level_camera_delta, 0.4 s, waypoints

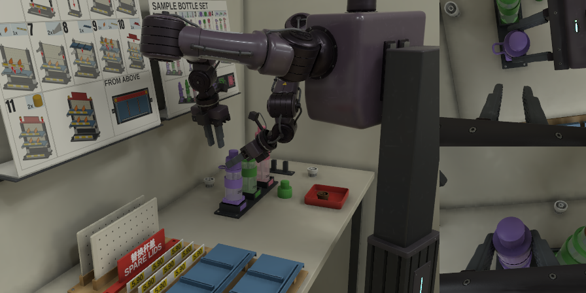R 32 461 1400, -73 58 37, 45 0 89, 49. L -22 379 1340, 15 97 18, 77 0 -64, 28. Base. Camera 632, -1 28 96, 100 3 0

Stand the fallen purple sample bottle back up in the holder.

R499509501500500500490 L500500500 B500500500
